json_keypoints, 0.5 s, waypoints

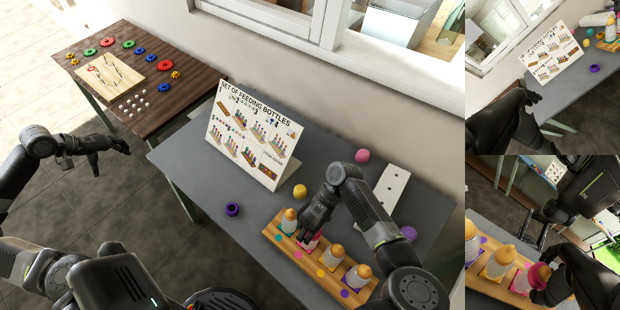R 434 -218 143, 0 0 -100, -93 38 0, 57, tips 15 11 125, 24 83 125, 7 83 125, -10 41 66, -21 39 60. L 330 433 293, 0 -1 -100, -94 34 0, 96, tips 15 12 123, 21 -106 124, 4 -106 125, -13 -107 122, -28 -104 102. Base. Camera 97 -199 974, 49 33 -81, 45 -89 -10
{"right": {"points": [434.0, -218.1, 262.6, 469.5, -232.4, 142.5, 398.3, -203.4, 142.7], "thumb": [15.1, 10.8, 124.5], "index": [23.6, 82.6, 125.5], "middle": [6.5, 82.7, 125.1], "ring": [-9.8, 40.5, 65.8], "little": [-21.0, 38.7, 59.9]}, "left": {"points": [330.1, 434.1, 412.6, 275.7, 453.0, 292.4, 384.9, 413.8, 292.8], "thumb": [15.1, 12.0, 123.1], "index": [21.1, -105.7, 124.2], "middle": [4.0, -106.2, 125.3], "ring": [-12.5, -106.9, 121.5], "little": [-28.1, -104.4, 102.2]}, "base": [0.0, 0.0, 0.000]}

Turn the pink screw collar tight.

{"right": {"points": [434.1, -217.8, 262.7, 457.2, -230.8, 142.7, 410.8, -204.8, 142.7], "thumb": [15.1, 12.8, 124.6], "index": [23.6, 76.0, 125.5], "middle": [6.5, 77.0, 125.2], "ring": [-9.8, 40.5, 65.3], "little": [-20.7, 38.6, 59.9]}, "left": {"points": [330.1, 434.3, 412.5, 275.7, 453.3, 292.3, 384.9, 414.1, 292.7]}, "base": [0.3, 0.1, 0.000]}
